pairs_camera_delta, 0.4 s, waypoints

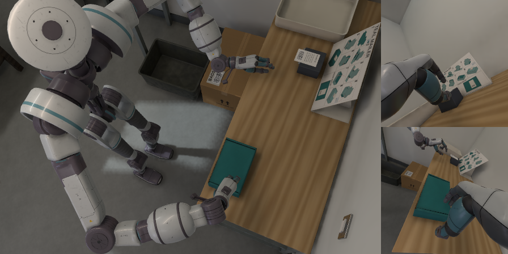R 151 287 1602, 5 31 95, 61 -76 22, 83, tips 21 6 153, 30 110 154, 5 111 155. L 396 -296 1824, 92 20 32, -37 26 89, 16, tips 22 -32 153, 23 -82 154, 9 -54 93. Base. Camera 2535, -11 -35 -93

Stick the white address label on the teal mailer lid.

R: position x=-10 y=+9 z=-6 rotation rx=-9.8 ry=-0.2 rz=-9.1 grip=+1 thumb thumb_x=-1 thumb_y=+0 thumb_z=+0 index index_x=+0 index_y=+0 index_z=+0 middle middle_x=+0 middle_y=+0 middle_z=+0 | L: position x=+104 y=-82 z=+48 rotation rx=-1.1 ry=-0.2 rz=-1.7 grip=+1 thumb thumb_x=+0 thumb_y=+1 thumb_z=+0 index index_x=-1 index_y=-2 index_z=+0 middle middle_x=+0 middle_y=+0 middle_z=-1 | base forward=+0 left=+0 turn_left=+0.0
